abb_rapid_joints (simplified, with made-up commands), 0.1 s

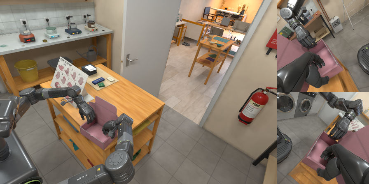R joints 118 28 -120 81 -32 57 111, 508 -62 945, 0 0 -100, -16 99 0, 35, tips 15 22 124, 21 72 125, 4 72 125, -13 73 122, -27 75 109. L joints 84 49 -68 101 104 -72 -31, 471 142 945, 0 0 -100, -16 99 0, 36, tips 15 -21 125, 21 -72 125, 4 -72 125, -13 -72 121, -27 -75 109. Torso joints 232. Base. Camera 98 -566 1807, 63 49 -60, 67 -73 11
T_ROB_R: MoveAbsJ [117.7,27.8,-119.7,81.3,-31.7,56.9,110.9], v10, fine, tool0;
T_ROB_R: g_MoveTo 35.4;
T_ROB_R: Set_thumb [15.0,21.6,124.1];
T_ROB_R: Set_index [20.8,72.0,125.2];
T_ROB_R: Set_middle [3.9,72.0,125.0];
T_ROB_R: Set_ring [-12.6,72.9,121.7];
T_ROB_R: Set_little [-27.3,75.1,109.4];
T_ROB_L: MoveAbsJ [84.1,49.4,-68.4,101.3,103.9,-71.9,-31.3], v10, fine, tool0;
T_ROB_L: g_MoveTo 35.8;
T_ROB_L: Set_thumb [15.0,-21.5,124.5];
T_ROB_L: Set_index [20.9,-72.4,125.3];
T_ROB_L: Set_middle [3.8,-72.1,125.0];
T_ROB_L: Set_ring [-12.9,-72.5,121.1];
T_ROB_L: Set_little [-27.3,-74.7,109.3];
Set_torso [231.7];
Set_base [0.0,0.0,0.0];

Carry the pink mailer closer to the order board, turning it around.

T_ROB_R: MoveAbsJ [115.3,27.5,-120.0,80.8,-32.4,55.4,109.5], v150, fine, tool0;
T_ROB_R: g_MoveTo 35.5;
T_ROB_R: Set_thumb [15.1,21.3,124.1];
T_ROB_R: Set_index [20.6,71.9,125.6];
T_ROB_R: Set_middle [3.9,71.9,125.1];
T_ROB_R: Set_ring [-12.6,72.4,121.8];
T_ROB_R: Set_little [-27.4,74.9,109.4];
T_ROB_L: MoveAbsJ [81.6,49.8,-69.1,101.9,102.2,-69.6,-31.9], v150, fine, tool0;
T_ROB_L: g_MoveTo 35.9;
T_ROB_L: Set_thumb [15.0,-21.3,124.8];
T_ROB_L: Set_index [20.9,-72.5,125.3];
T_ROB_L: Set_middle [3.8,-72.0,125.0];
T_ROB_L: Set_little [-27.5,-74.3,109.3];
Set_base [-0.1,0.0,0.0];
